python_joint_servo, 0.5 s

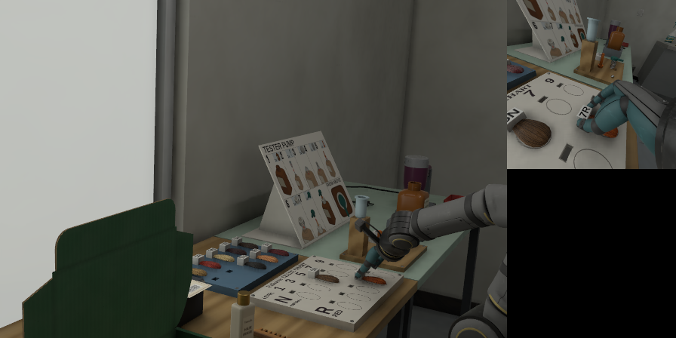R joints 13 -26 -13 142 -59 30 119, 364 -209 17, 56 -1 -83, 0 -100 1, 14, tips 14 20 104, 13 55 106, 6 37 52. Torso joints 319. Base. Camera -80 1161 521, 47 -86 -19, -87 -48 5
arm.servo_j([0.232, -0.445, -0.221, 2.473, -1.033, 0.519, 2.085])
arm.gripper.move(0.014)
arm.move_thumb(0.014, 0.020, 0.104)
arm.move_index(0.013, 0.055, 0.106)
arm.move_middle(0.006, 0.037, 0.052)
torso.move(0.319)
base.move(0.000, 0.000, 0.000)

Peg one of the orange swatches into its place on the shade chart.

arm.servo_j([0.189, -0.427, -0.212, 2.392, -0.962, 0.586, 2.033])
arm.gripper.move(0.025)
arm.move_thumb(0.014, 0.010, 0.104)
arm.move_index(0.014, 0.067, 0.106)
arm.move_middle(0.006, 0.036, 0.056)
